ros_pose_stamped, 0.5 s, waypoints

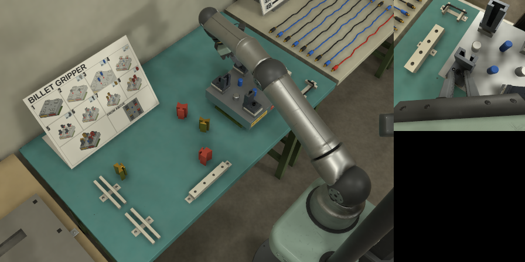R 639 -227 136, -44 -32 -84, -59 81 1, 19. Base. Camera -17 663 1251, 40 -40 -82, -71 -71 0
pose: {position: {x: 0.6385, y: -0.2274, z: 0.1360}, orientation: {x: 0.298, y: -0.912, z: 0.085, w: 0.269}}
gripper: {position: 0.0191}
base: {forward: 0.0000, left: 0.0000, turn_left: 0.000}

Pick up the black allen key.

pose: {position: {x: 0.6295, y: -0.2355, z: 0.1897}, orientation: {x: 0.311, y: -0.912, z: 0.077, w: 0.256}}
base: {forward: 0.0000, left: -0.0001, turn_left: 0.000}
